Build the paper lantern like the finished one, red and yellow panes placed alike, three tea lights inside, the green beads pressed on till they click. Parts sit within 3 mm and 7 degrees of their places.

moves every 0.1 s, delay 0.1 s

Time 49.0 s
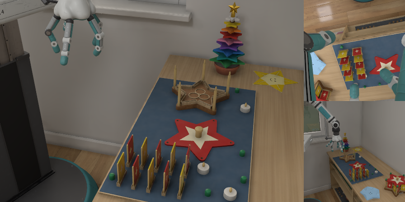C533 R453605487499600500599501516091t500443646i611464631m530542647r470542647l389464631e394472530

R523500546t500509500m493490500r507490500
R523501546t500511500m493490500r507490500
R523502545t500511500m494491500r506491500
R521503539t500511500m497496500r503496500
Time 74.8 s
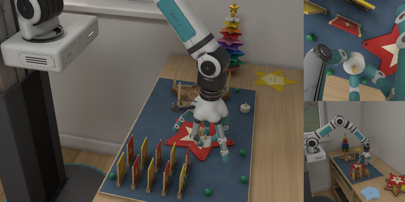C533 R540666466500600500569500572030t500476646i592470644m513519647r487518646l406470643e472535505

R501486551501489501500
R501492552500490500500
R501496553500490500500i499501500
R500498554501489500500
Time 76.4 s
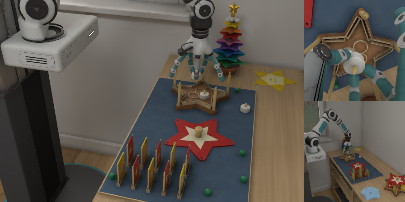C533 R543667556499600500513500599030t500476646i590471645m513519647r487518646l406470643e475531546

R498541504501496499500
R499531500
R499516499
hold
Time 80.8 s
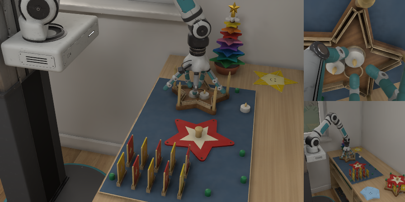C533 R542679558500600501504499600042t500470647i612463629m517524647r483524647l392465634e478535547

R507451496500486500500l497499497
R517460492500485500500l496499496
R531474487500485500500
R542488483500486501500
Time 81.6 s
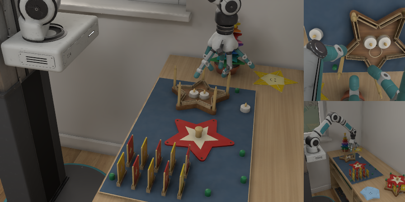C533 R568660548499600501461499592048t500468647i613463629m519526647r481526647l387464629e485543541

R541520482500486499500
R536528485500486499500
R529536488500485499500
R519538491500487499500
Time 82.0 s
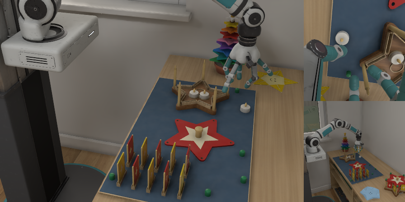C533 R585671541498600501442499582048t500468647i613463629m519526647r481526647l387464629e496565538

R509533495500490499500
R502521499500493499500
R499508500
hold
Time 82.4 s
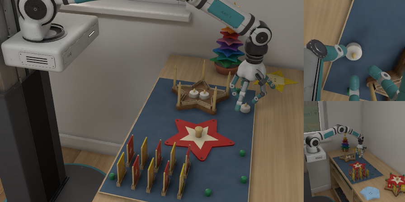C533 R589683539498600500432499573048t500468647i613463629m519526647r481526647l387464629e498574538

hold
R500505499
R500511500
R500516500
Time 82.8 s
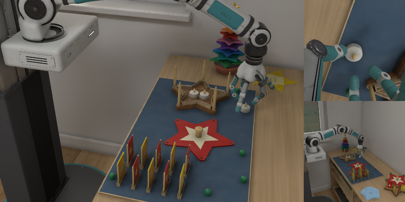C533 R589685539499600500432499573048t500468647i613463629m519526647r481526647l387464629e499577538

R499517500
R499514499
R498510499
R498506499
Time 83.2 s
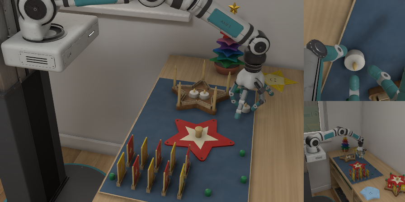C533 R590692539499600500432499573048t500468647i613463629m519526647r481526647l387464629e500582538

hold
R499499500
Rt500502500m499498500r501499500
Rt500505500m497496500r503496500
R499499499t500505500m497496500
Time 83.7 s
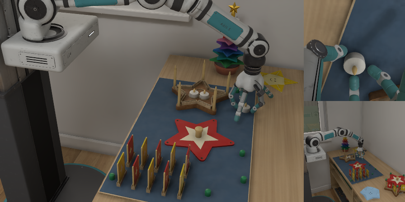C533 R590693539499600500432499573045t500469647i613463629m518525647r482525647l387464629e500582538

Rt500505500m497496500r503496500
Rt500505500m497496500r503496500
Rt500505500m497496500r503496500
Rt500505500m497495500r503496500
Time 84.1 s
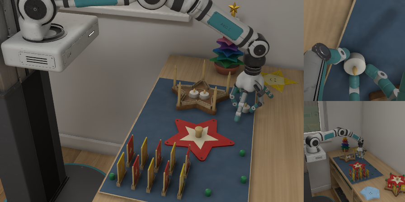C533 R590693539499600500432499573033t500476647i613463629m515520647r485520647l387464629e500583538

Rt500501500m498497500r504496500
Rt500503498i500500501m498497498r502498498l501500501
Rt500507497i497501503m496495497r503496497l504501504
Rt500511495i494502505m495494496r504494496l506502505
Rt500510495i492503507m495494496l506502505
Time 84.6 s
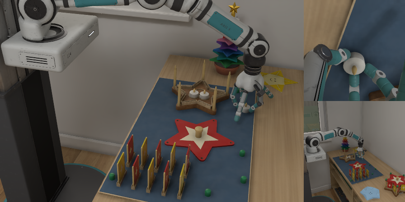C533 R590693539499600500432499573031t500477647i611464631m514519647r486519647l388464630e500583538

Ri493502506l506502505
Rt500508496i496501503r505494497l506502505
Ri497501502l506502505
Rl506502504
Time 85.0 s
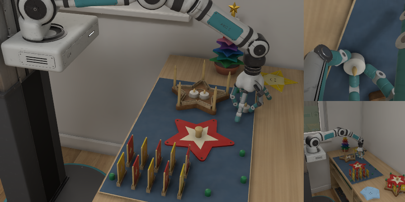C533 R590693539499600500432499573030t500478646i602467639m513519647r486519647l396466636e500583538

Ri498501501l506502504
R499496500i497501502l506502504
R499485500i496501502l507502504
R498471500500498499500i496501502
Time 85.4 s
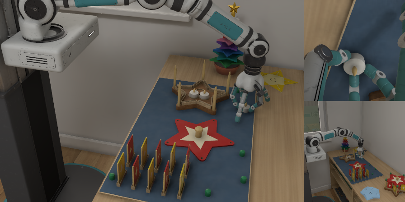C533 R590692539499600500432499573030t500478646i599468641m513519647r486519647l402469641e499581538

R494456501500497499500
R490448504500496500500i496501502l503501501
R484446510500495501500i496501502l503501501
R476451515500495501500
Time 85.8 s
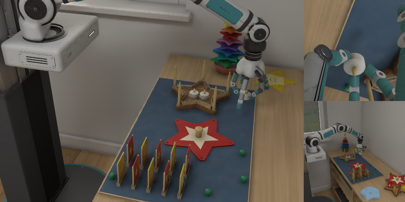C533 R587674541500600500428500570030t500478646i594469643m513519646r486519647l408470644e495562539

R467462520500495500500i497501502l502501501
R459473524500496500500
R454487528500496501500
R453498529500495501500
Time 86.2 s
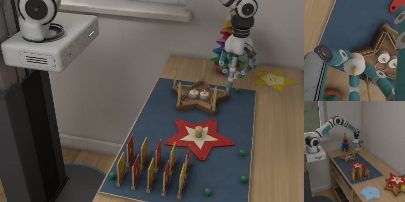C533 R572659550500600500424500565030t500478646i591470645m513519646r486519647l410471645e484541543

R455513528500495501500i501500499
R459524526501495500500
R467537520501495500500
R477544513500496500500i499501500
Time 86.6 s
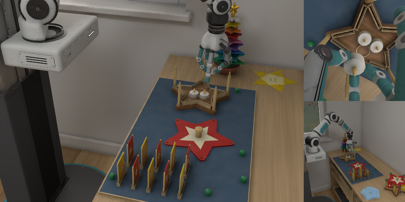C533 R554667562500600500419500559030t500478646i591470644m513519646r486519647l411471645e479537549

R487542507500497501500
R493533503500497500500
R497517500
R498505499
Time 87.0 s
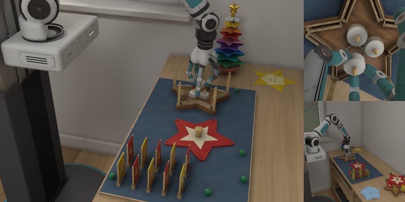C533 R549683565499600500416500554030t500478646i590471645m513519646r486519647l411471645e484544551

R499498499501500500500
hold
hold
R499504500
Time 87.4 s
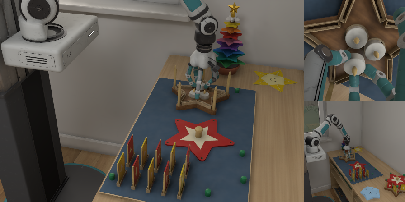C533 R549684565499600501416499554030t500478646i590471645m513519646r486519647l411471645e484544551

R499508501
R499509501
R499507500
R499505499
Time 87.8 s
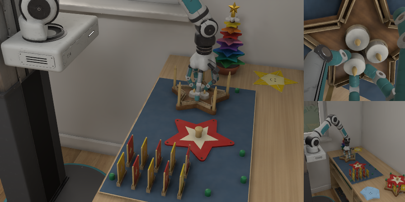C533 R549687566499600501416499554030t500478646i590471645m513519646r486519647l411471645e486546552

R499503499
R499502499
hold
R499500500
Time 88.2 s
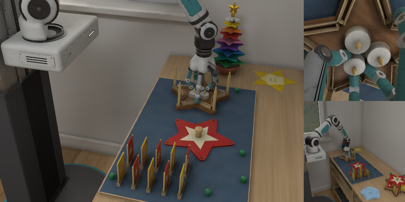C533 R549689565499600501416499554030t500478646i590471645m513519646r486519647l411471645e486547552

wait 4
Rt500506497m497495497r504495497
Rt500502499m499498499r501498499
R499499499t500499500m500501500r500501500
Rm500501500
Rt500499500m500501500r499501500
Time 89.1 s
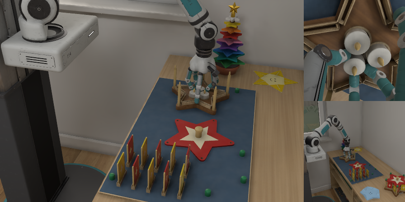C533 R550689566499600501416499554033t500476647i590471645m514520647r485520647l411471645e486547552

Rm501501500r499501500
Rt500497500m502503500r498503500
hold
Ri504499498m501502500r499502500l496499498
Ri505498497l494498497
hold
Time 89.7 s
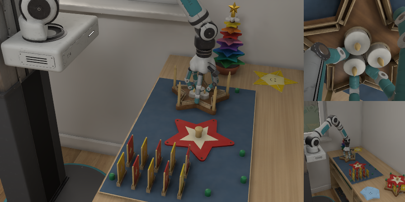C533 R550689566499600501416499554039t500473647i591471644m516523647r484522647l409471644e486547552

hold
R499488499
R499477499500501500500t500502500i518494487m499498500r501499500l482494487
R499470499500507500500t500505500m497495500r503496500
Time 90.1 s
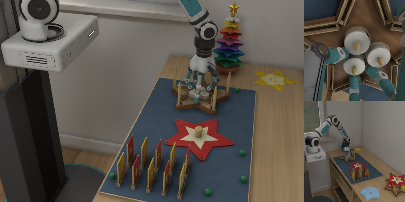C533 R550686565499600501416499554039t500473647i595469642m516523647r484523647l405469642e484544551

R498469499500513500500t500509500m495493500r505493500
R498466498500516500500t500505500m494491500r506491500
R497464496500518500500t500505500m497495500r503495500
R494465491500519500500
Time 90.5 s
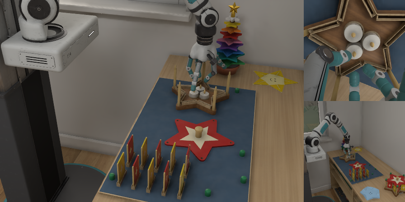C533 R549672565500600501428499570023t500480647i612464630m511516647r488516647l388464630e478535550

R491467485500519500500t500505498i499500501m498498498r502498498l501500500
R487473479500518501500t500501500i501500500m499498500r502498500l500500499
R484478474500518501500t500501499m499499499r501499499
R482484471500519500500t500503499i498501502m498497499r502497499l501500501
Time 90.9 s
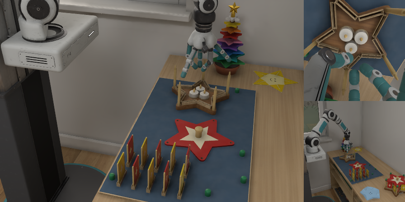C533 R545660558500600501450499587017t500483646i613463629m510513646r490514646l389464630e470526545

R481488470500519500500t500500501i499500500m500499500r500499500l499499499
R480492469500518501500t500501500i499500500m499499500r501499500l499500500
R480494469499518501500t500503498i498500502m498497498r502497498l502501502
R480496469499518500500t500500501i502499499m500501501r500501501l499500500
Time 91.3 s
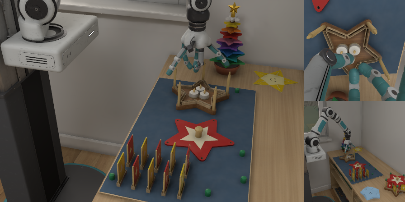C533 R537655545499600501476499597014t500484646i611464630m509512646r491512646l387463629e464521539

R480498468500518500500t500499501
R480499468500519500500
R480499468500519500500
R480499469500518500500
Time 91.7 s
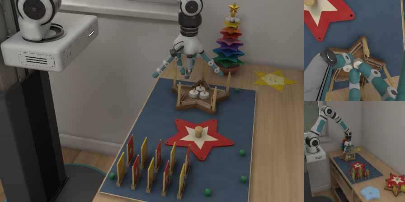C533 R529655532500600501504499600015t500484647i612463630m509513647r491513647l387464629e459517533

R480499468499518501500
R480499468499518501500
R480499468500518500500
R480499469500519500500
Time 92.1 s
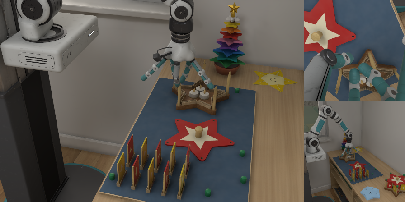C533 R521655518499600501531500595015t500484647i612463630m509513647r491513647l387463629e454515528

R479499469499519500500
R480500468499518500500
R480499468500518500500
R480499468500519500500
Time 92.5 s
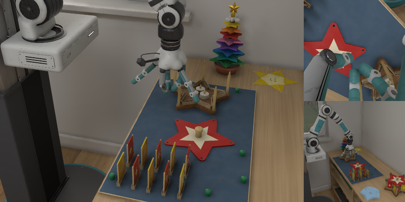C533 R513655505500600500556500583015t500484647i612463630m509513647r491513647l387463629e450513523

R480500468500519501500
R480500469499518501500
R480500469499518500500
R479500469500518500500
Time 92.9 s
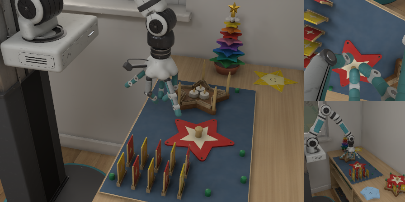C533 R504655491499600500577500564015t500484647i612463630m509513647r491513647l387463629e447513518

R479501468500518500500
R480502468499518500500
R480502469499519500500
R480502469500519501500
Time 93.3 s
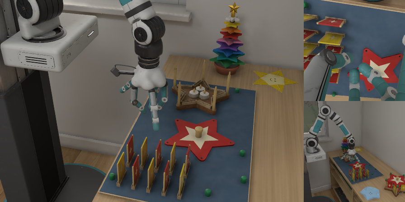C533 R496656478500600501591500540015t500484647i612463630m509513647r491513647l387463629e444513513

R480503469500518501500
R480505469499518500500
R481506470499519500500
R481507470499519500500
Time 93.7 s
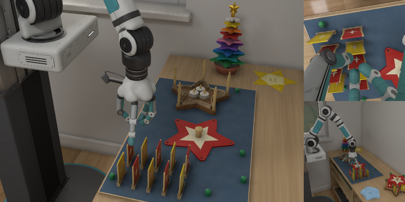C533 R488658464500600501599500513015t500484647i612463630m509513647r491513647l387463629e442515506

R481510471500518500500
R482514472500518500500
R484517475499518500500
R488518483499515501500
